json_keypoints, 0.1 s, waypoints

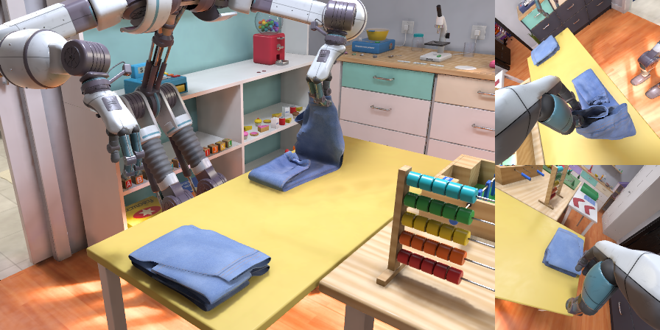R 466 -611 204, -10 1 -100, 97 -24 -9, 69, tips 21 14 153, 30 102 154, 6 103 155. L 628 52 233, 2 35 -94, 5 93 35, 0, tips 24 -54 151, 31 -71 155, 6 -65 152. Base. Camera 1345 -1261 635, -57 73 -39, 79 61 -2
{"right": {"points": [477.2, -612.1, 323.9, 422.9, -600.6, 208.6, 508.7, -621.7, 200.2], "thumb": [21.3, 13.6, 152.8], "index": [30.3, 102.4, 154.5], "middle": [5.9, 103.0, 154.5]}, "left": {"points": [625.0, 10.0, 345.5, 628.4, 61.5, 236.6, 627.4, 42.8, 229.6], "thumb": [23.9, -53.8, 151.3], "index": [31.2, -70.7, 155.0], "middle": [5.6, -64.5, 152.1]}, "base": [0.0, 0.0, 0.000]}

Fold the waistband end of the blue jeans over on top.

{"right": {"points": [476.8, -612.0, 324.2, 422.8, -600.6, 208.7, 509.0, -621.5, 200.7], "thumb": [21.4, 13.3, 152.8], "index": [30.2, 102.7, 154.5], "middle": [5.9, 102.4, 154.6]}, "left": {"points": [625.2, -25.5, 340.1, 628.6, 32.9, 234.9, 627.6, 14.7, 226.7], "thumb": [25.1, -76.2, 140.9], "index": [29.3, -49.9, 146.3], "middle": [6.1, -61.2, 149.5]}, "base": [0.7, 0.3, 0.000]}
